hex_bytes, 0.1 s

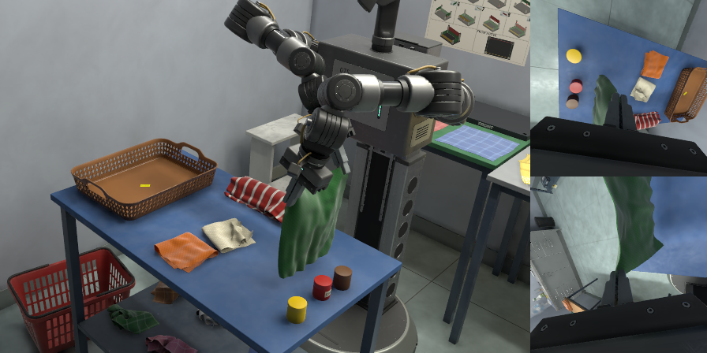R 246 677 1349, 39 81 -44, -60 59 54, 2. L 102 676 1180, -28 94 19, -67 -33 66, 2. Base. Camera 947, 3 47 88, 100 -7 0

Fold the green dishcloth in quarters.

7F79627FB7A67FE7F9FFF7FE8D49288247EE7FFFFF800800800
